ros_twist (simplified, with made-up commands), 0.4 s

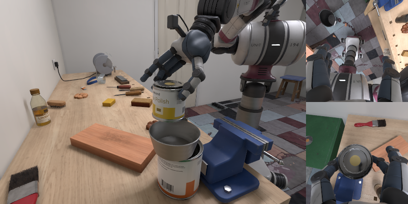R 747 -457 275, 47 -43 -77, -67 -74 1, 71, tips 0 -49 145, 23 77 145, 0 40 146, -23 77 145. L 384 -69 439, 0 0 -100, 0 -100 0, 126, tips 0 76 145, 23 -74 147, 0 -74 147, -23 -74 147. Camera 1117 -415 381, -91 -20 -36, -21 98 -1

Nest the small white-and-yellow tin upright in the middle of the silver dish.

right_twist: {linear: {x: 0.056, y: 0.048, z: -0.023}, angular: {x: 0.00, y: -0.01, z: 0.06}}
right_gripper: {position: 0.056}
right_thumb: {thumb_x: 0.000, thumb_y: 0.000, thumb_z: 0.000}
right_index: {index_x: 0.000, index_y: 0.000, index_z: 0.000}
right_middle: {middle_x: 0.000, middle_y: 0.000, middle_z: 0.000}
right_ring: {ring_x: 0.000, ring_y: 0.000, ring_z: 0.000}
left_twist: {linear: {x: 0.000, y: 0.000, z: 0.000}, angular: {x: 0.00, y: 0.00, z: 0.00}}
left_gripper: {position: 0.126}
left_thumb: {thumb_x: 0.000, thumb_y: 0.000, thumb_z: 0.000}
left_index: {index_x: 0.000, index_y: 0.000, index_z: 0.000}
left_middle: {middle_x: 0.000, middle_y: 0.000, middle_z: 0.000}
left_ring: {ring_x: 0.000, ring_y: 0.000, ring_z: 0.000}
